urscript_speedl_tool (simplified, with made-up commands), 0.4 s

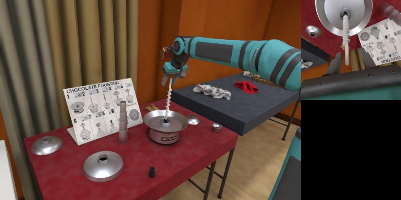R 111 307 948, -21 89 41, -89 0 -45, 50. Camera 637, 2 40 92, 100 -5 0

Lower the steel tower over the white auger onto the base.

speedl(in_tool([-0.001, 0.000, -0.060, 0.00, 0.00, 0.00]), a=5)
rq_move(139)
